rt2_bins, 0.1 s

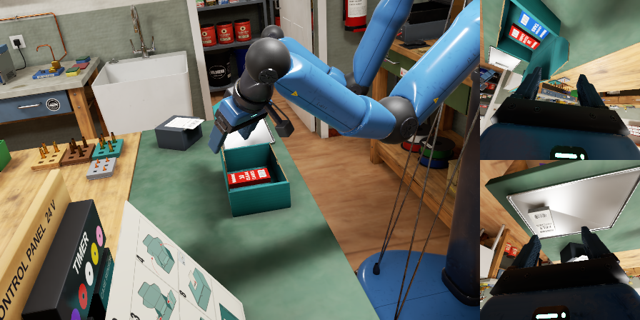R 549 -359 1002, 43 -1 -90, 5 100 1, 80. L 693 224 1135, 31 -52 -80, 86 52 0, 70. Base. Camera 765 1008 1493, -10 -88 -46, -98 17 -11

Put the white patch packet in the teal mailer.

0 126 118 128 128 128 128 38 128 128 128 128 128 128 65 128 128 128
